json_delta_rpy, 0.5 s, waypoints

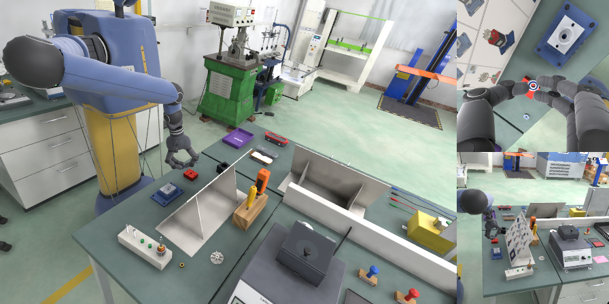R 628 -126 103, 20 9 -98, -83 -52 -22, 9, tips 0 -18 159, 15 15 160, -15 12 160. Base. Camera 1223 -786 826, -40 72 -57, 81 57 15

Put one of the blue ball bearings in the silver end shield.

{"arm": {"position": {"x": 10.3, "y": -104.5, "z": -29.8}, "rotation": {"roll": -5.0, "pitch": 11.6, "yaw": -0.4}, "grip": 0.00, "thumb": {"thumb_x": 0.0, "thumb_y": 2.9, "thumb_z": -2.0}, "index": {"index_x": 0.0, "index_y": -3.8, "index_z": -1.9}, "middle": {"middle_x": 0.0, "middle_y": -0.4, "middle_z": -1.0}}, "base": {"forward": 0.0, "left": -0.1, "turn_left": 0.0}}
